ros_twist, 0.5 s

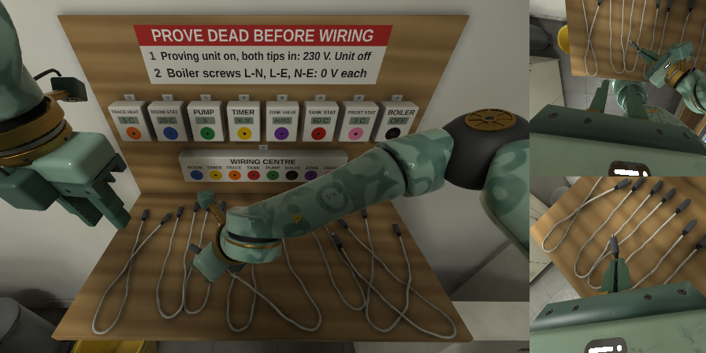R 408 117 172, 32 49 -81, 84 -55 0, 3. L 345 207 365, 13 -3 -99, -13 -99 2, 31. Base. Head 0 39. Camera 150 0 591, 78 0 -63, 0 -100 0

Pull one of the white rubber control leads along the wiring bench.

right_twist: {linear: {x: -0.118, y: 0.101, z: -0.061}, angular: {x: 0.01, y: 0.01, z: 0.76}}
right_gripper: {position: 0.000}
left_twist: {linear: {x: 0.000, y: 0.000, z: 0.000}, angular: {x: 0.00, y: 0.00, z: 0.00}}
left_gripper: {position: 0.031}
cmd_vel: {linear: {x: 0.000, y: 0.000}, angular: {z: 0.000}}
head: {pan: 0.00, tilt: 0.00}
